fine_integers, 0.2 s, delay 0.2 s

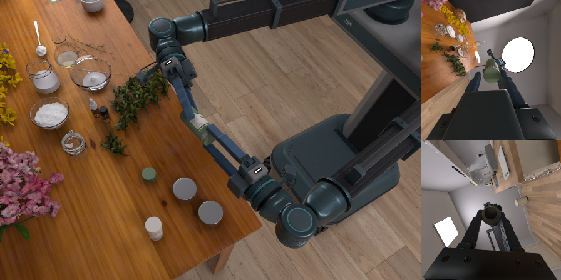R 820 -38 370, 18 98 -7, -42 1 -91, 37. L 814 26 371, 15 -99 -7, -13 -9 99, 47. Camera 1027 325 986, -29 -42 -86, -86 50 5
82018,-3827,36984,-15701,4941,1872,3666,81358,2557,37111,16418,75,2175,4674

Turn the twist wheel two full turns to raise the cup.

82021,-3826,37011,-15714,4946,1872,3021,81344,2593,37214,14946,7148,-4592,4674
